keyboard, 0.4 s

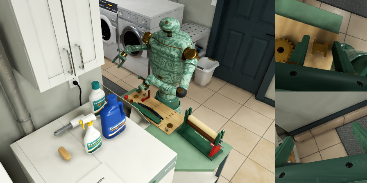R -217 1224 2039, -64 65 -42, -55 0 84, 110. L 28 1258 1649, -45 81 37, 64 0 77, 43. Base. Camera 2098, 1 61 79, 100 -1 0

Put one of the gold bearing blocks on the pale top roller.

L> x39
